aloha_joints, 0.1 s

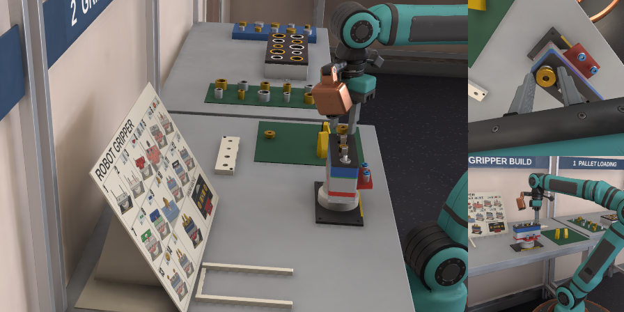R joints -8 -31 119 0 91 -38, 340 40 158, 0 0 -100, -73 68 -1, 33. Camera 729 1506 798, -9 -90 -43, -100 9 3
[-0.146, -0.539, 2.080, -0.005, 1.596, -0.672, 0.30]

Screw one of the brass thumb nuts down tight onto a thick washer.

[-0.142, -0.540, 2.081, -0.002, 1.595, -1.321, 0.30]
